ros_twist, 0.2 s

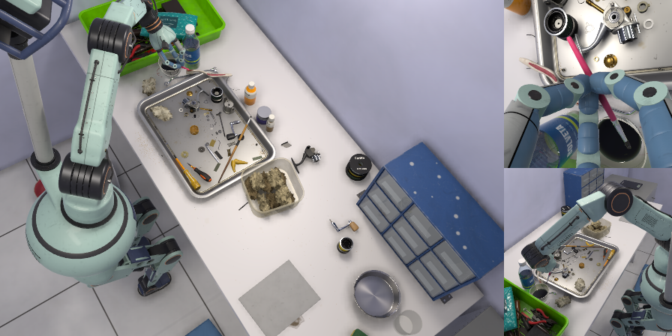R 432 317 151, 26 -54 -80, -67 50 -55, 0, tips 0 -4 146, 8 5 145, -7 5 146. Camera -45 -685 1513, 30 34 -89, 83 -55 7

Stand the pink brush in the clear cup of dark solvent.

twist: {linear: {x: 0.067, y: 0.175, z: -0.004}, angular: {x: -0.47, y: 0.01, z: 0.43}}
gripper: {position: 0.006}
thumb: {thumb_x: 0.000, thumb_y: 0.000, thumb_z: 0.000}
index: {index_x: 0.000, index_y: 0.000, index_z: 0.000}
middle: {middle_x: 0.000, middle_y: 0.000, middle_z: 0.000}
